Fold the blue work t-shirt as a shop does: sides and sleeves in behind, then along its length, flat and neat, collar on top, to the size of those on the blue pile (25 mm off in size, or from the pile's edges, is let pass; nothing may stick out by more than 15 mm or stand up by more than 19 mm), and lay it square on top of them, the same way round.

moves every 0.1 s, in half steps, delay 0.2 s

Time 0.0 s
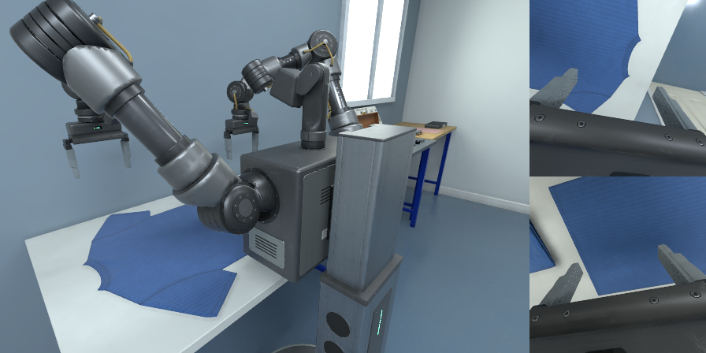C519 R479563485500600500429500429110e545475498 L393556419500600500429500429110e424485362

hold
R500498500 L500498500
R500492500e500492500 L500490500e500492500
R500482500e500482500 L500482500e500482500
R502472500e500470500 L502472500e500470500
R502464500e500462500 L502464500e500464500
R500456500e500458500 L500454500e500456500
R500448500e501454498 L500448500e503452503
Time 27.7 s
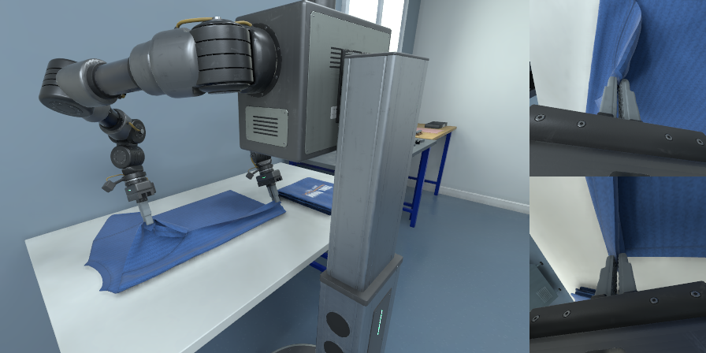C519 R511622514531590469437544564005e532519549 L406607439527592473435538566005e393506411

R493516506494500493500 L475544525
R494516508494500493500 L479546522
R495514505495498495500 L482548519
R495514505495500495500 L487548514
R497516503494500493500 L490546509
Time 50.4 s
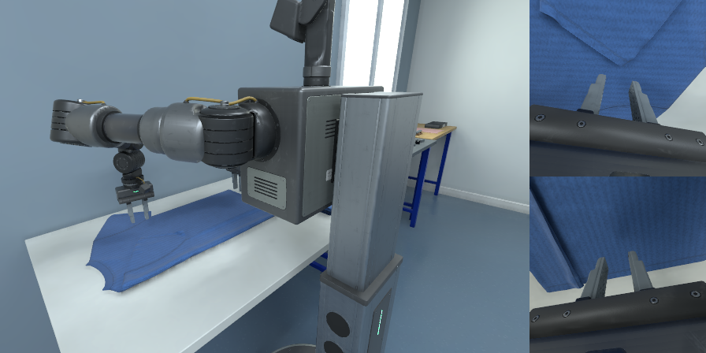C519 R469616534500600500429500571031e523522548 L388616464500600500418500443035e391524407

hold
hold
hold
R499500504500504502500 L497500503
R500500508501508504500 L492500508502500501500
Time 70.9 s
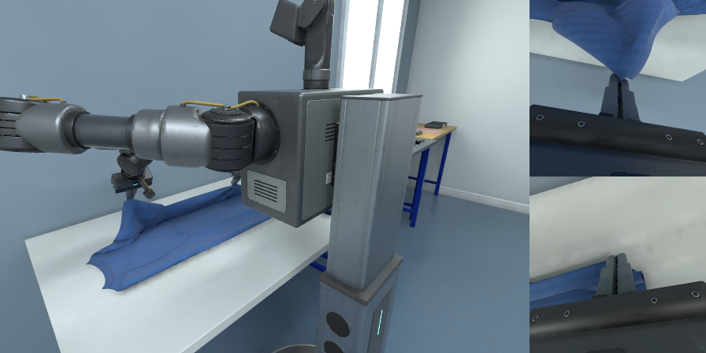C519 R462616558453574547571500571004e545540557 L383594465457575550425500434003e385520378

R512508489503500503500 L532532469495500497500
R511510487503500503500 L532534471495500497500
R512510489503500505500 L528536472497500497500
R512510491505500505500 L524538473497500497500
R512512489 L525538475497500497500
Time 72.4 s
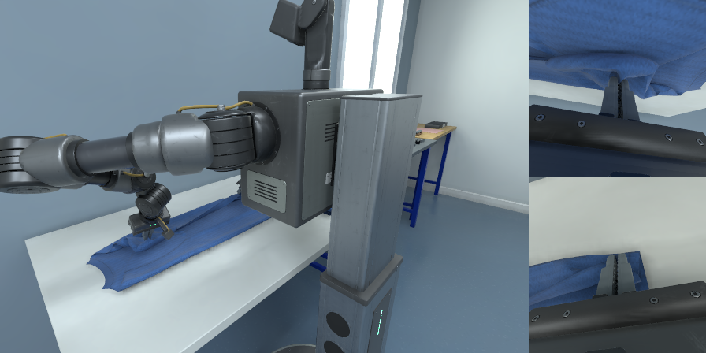C519 R469625551448567552571500571004e551549557 L400624448461581545425500434003e386539373

L502508500
hold
hold
hold
hold
R500496500 L500492500
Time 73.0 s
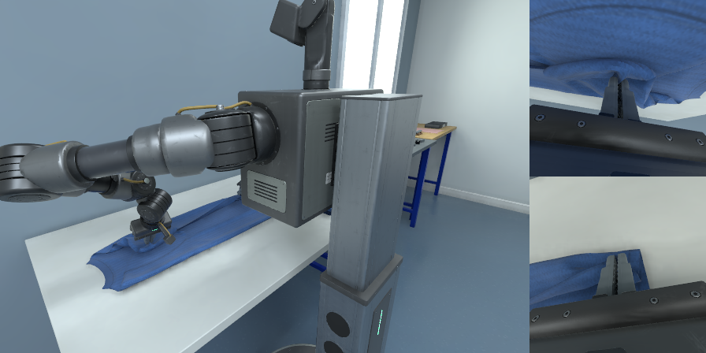C519 R469626551448567552570500571004e551549557 L400626447462581544425501434003e386541372

R500492500 L498480500
R500488500 L495464505e495470512
R500484500498500499500 L492452508e494456518
R498478500 L487440514500500502500e495448520
R497474505497500497500 L483434516e494446518
R495474505497500497500 L478432520e498444515
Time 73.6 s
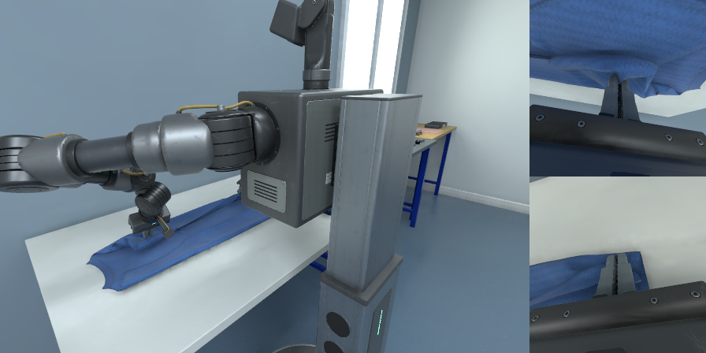C519 R469624551448568552570500571004e551548557 L400620448462581545424501434003e385536374

R493474506497502497500 L477434522e498446515
R494478508497502497500 L475438525e501452512
R494478508497500497500 L474442527500498502500e504458509
R490478511497500497500 L470444530502500501500e501466504
R488478511497500497500 L467444533503500503500e503466503
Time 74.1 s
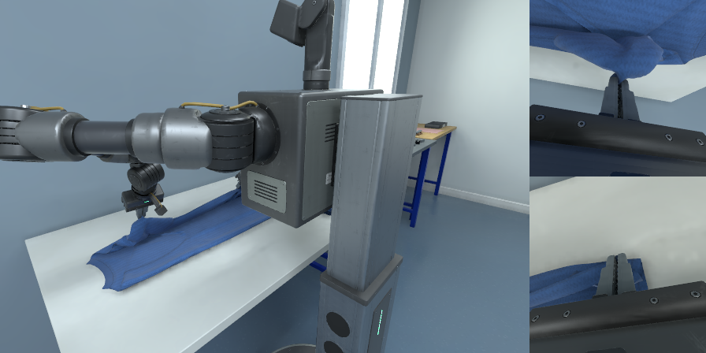C519 R468617552450571550571500571004e548543557 L394602454461580545424500435003e385521377

R485480514497500497500 L462446536503500503500e503472503
R483480516497500497500 L459448541503500503500e504470507
R482486517497500497500 L456454546505500503500
R483490516497500497500 L454460548
R484496518497500497500 L452472549503500503500
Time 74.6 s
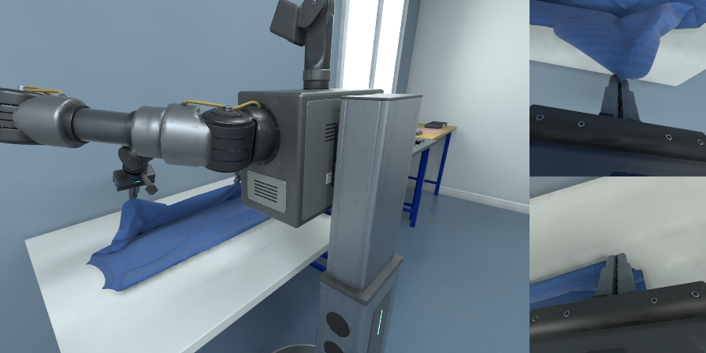C519 R464612556452573548571500571004e546539557 L384589463460579547424500435003e386514379

R482500519495500497500 L450484549503498503500
R482504519495500497500 L451498551503498503500
R480504519495500497500 L450506554505500503500
R480504519497500497500 L447514552e502512533
R482504517497500497500 L449518550503500503500
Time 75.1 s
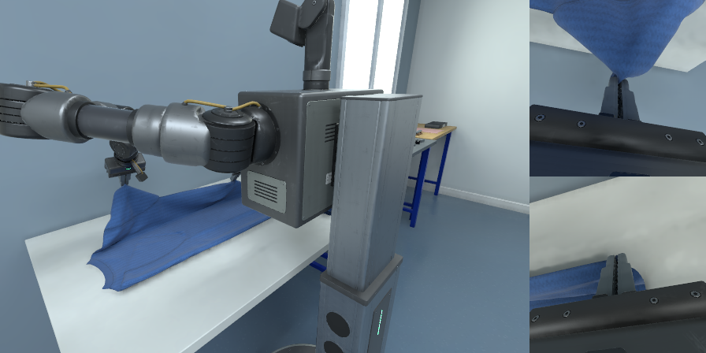C519 R459612560454576546571500571004e544538557 L372584476458576549425500434003e386515385

R483504516497500497500 L452520549503500503500
R485508516 L456526546
R483510516 L457530544502500501500
R485514516 L460538539
R485516516 L464546536503500503500
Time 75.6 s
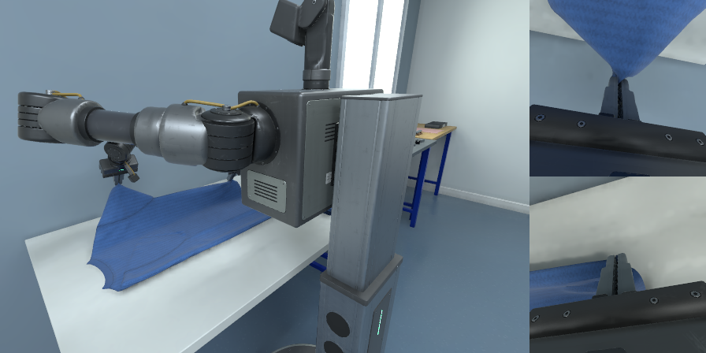C519 R455613565456579544571500571004e541538556 L360589489457575550424500434003e387520395

R487518514 L465554533e510534539
R488518511 L472554528
R492518508 L477548524
R495514505 L485538516
R497508503 L490526509
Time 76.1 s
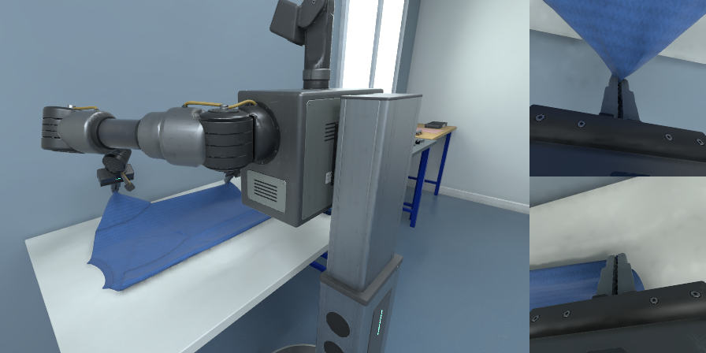C519 R451618568456579544571500571004e539541555 L351601497456574551424500435003e390528404

R499502502 L497512503
L500504500
hold
R500500500
hold
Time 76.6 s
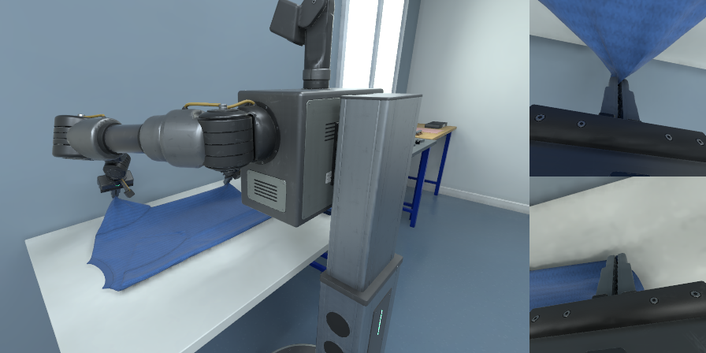C519 R451619569456578544571500571004e538542554 L349606499456574551424500435003e390531406

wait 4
R502498500 L503496495
R503498497 L506492492
R507494494 L513484484
R508492492 L519478479
R512492489 L526474473
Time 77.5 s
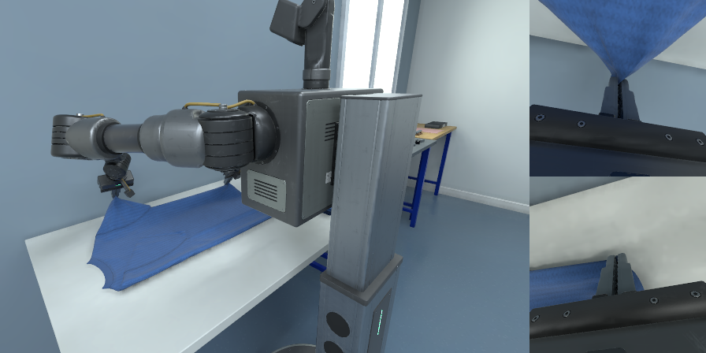C519 R451619569456579544571500571004e538542554 L350605499456574551424500435003e390531405

R513492486 L531474468
R513494486 L533476465e491478463
R513494486 L534480465e491480465
R513498486 L534486465e494484467
R514500488500500502500 L536494462e496490466
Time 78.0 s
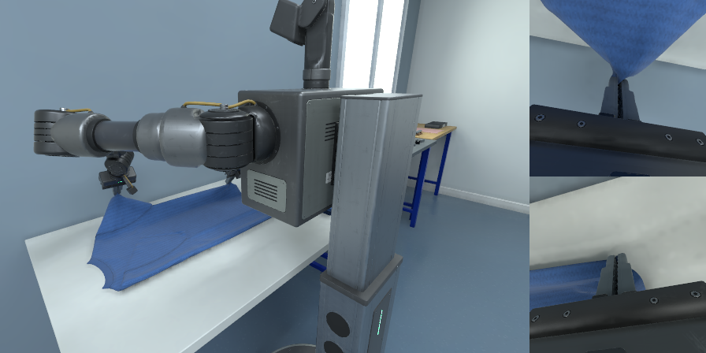C519 R454617566456578544571500571004e541541555 L357599491456573551424500435003e387525395

R514498488503500503500 L536496462e494490468
R515498486 L537496460
R515498486503500503500 L537494460
R516498488 L537496460
R516500488503500503500 L538500462
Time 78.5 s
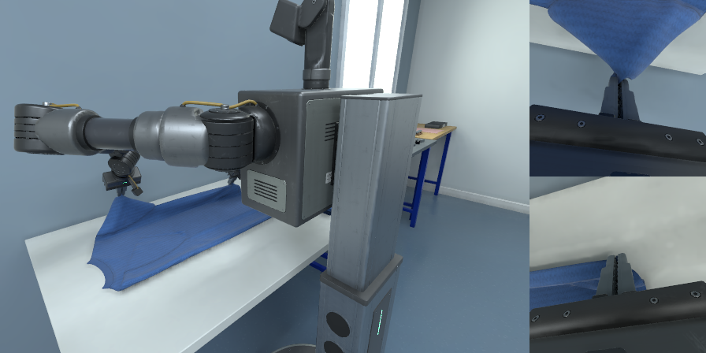C519 R457617563455577545571500571004e543541556 L365597482456573551424500435003e386523388

R513498486 L538500462
R513502486503500503500 L536502462e500496475
R513502486505500503500 L536506462500500498500e497494480
R514504488 L536512462497500497500
R514504488503500503500 L536516462
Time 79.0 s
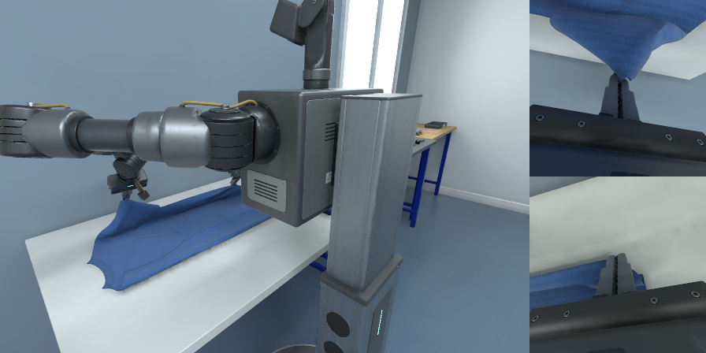C519 R461617559453575547570500571004e546543557 L376597471456573551424500435003e385523379

R514508488503500503500 L534524463497500497500
R514508488503500503500 L534528463497500497500
R513508486503500503500e506504500 L534530465
R512506489503500503500 L533532467496500499500
R512508489503500503500 L531532468495498497500
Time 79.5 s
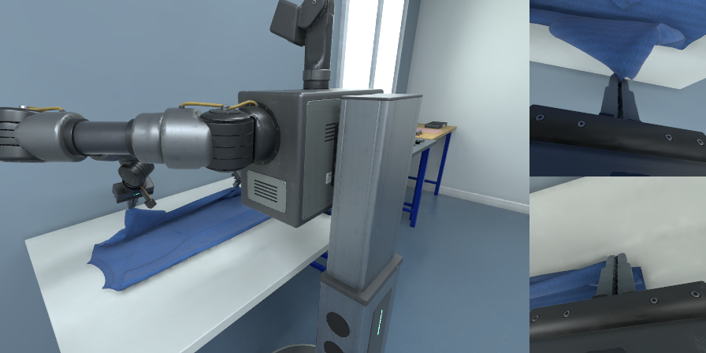C519 R464619556451572549570500571004e549545557 L385602462458576550424501435003e385526375

R512510489503500503500 L532532469
R512512491505502503500 L532534469497500497500
R512512491505500503500 L530536470495500497500e500516498
R510512489503500503500 L528540470495500497500e500516500
R510512491503500503500 L527540475497500497500
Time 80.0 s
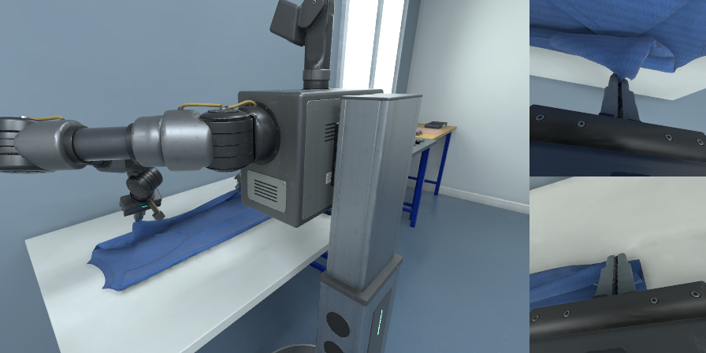C519 R467621554449569552571500571004e550547557 L393611454459578547425500434003e385530374

R510516491 L525544475497500497500
R508514492500500502500 L521542478497500497500
R506512492 L517540484
R507510494 L513536486
R505508497 L508526492
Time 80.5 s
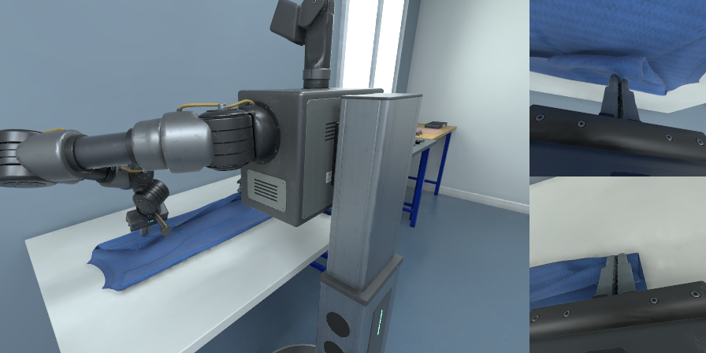C519 R469625551448567553571500571004e552549557 L399621447461581545425501434003e386537372

R503506497 L505518495498500499500
L501508498
hold
hold
hold
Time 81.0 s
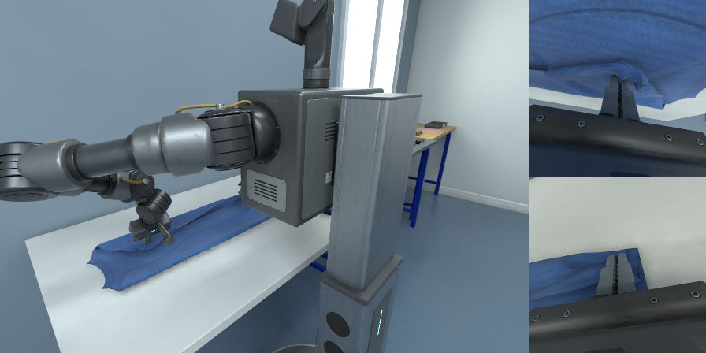C519 R470626551447567552571500571004e553550557 L400626446462581544425500434003e386540371

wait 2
R503500497 L503500497
R505500495 L506502492
R507500494 L508502490
R505500495500500500510 L508500492500500500511
R503500497
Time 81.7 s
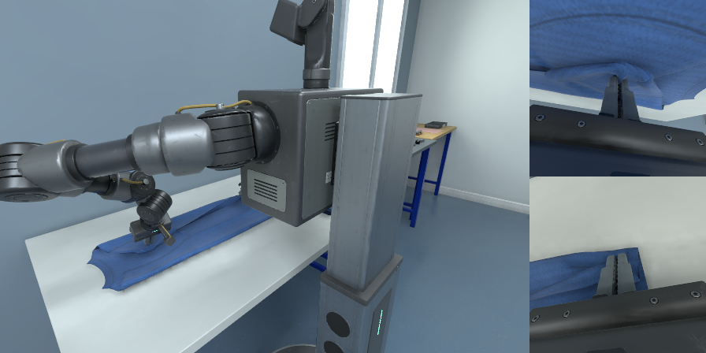C519 R471626550447567552571500571004e553550557 L401627445462581544425500434003e386541371

R502498500500500500525 L503498497500500500525
R504496499
R503494497500500500510 L501494498500500500514
R506490492 L503490497
R508486490500500500504 L505484495500500500505
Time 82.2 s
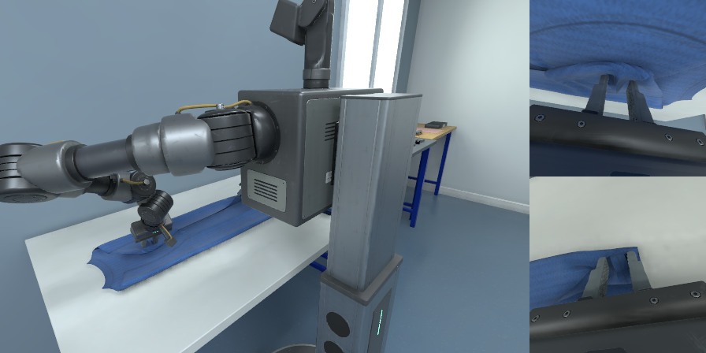C519 R472626549447567552571500571036e553550557 L402626444462581544425500434040e386541370

R513482486497500495500 L509478494497500497500e495470520
R515478484492500492500 L510472491492500492500
R513470486486500487500 L509468494484500487500
R512466491484500483500 L505464497479500483500
R507464494481502480500e462440503 L499462504474500480500
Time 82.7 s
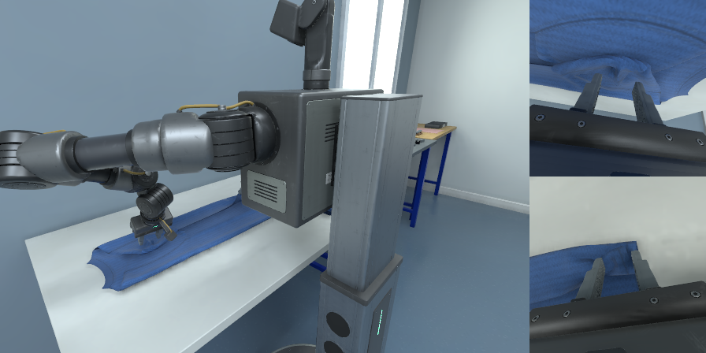C519 R475621546450572548570500571040e552550557 L404620442466585540424501435045e385533375

R501464498480502478500e462424505 L496462509472500478500
R494466501480502478500e463418501 L493468514474500478500
R491470504480500478500e470426497 L492474516477498481500
R493480504486500485500e483454498 L495484514484500487500
Re494482500 L500494506495500495500
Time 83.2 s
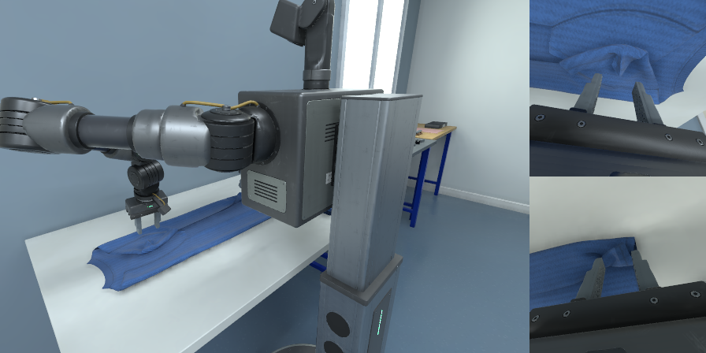C519 R475612545465586536571500571040e544533557 L403612445482596521425500434045e386519384

hold
hold
hold
R498500500500500498500 L497500505498502499500
R498502500497500497497e494488501 L495500512495502497504
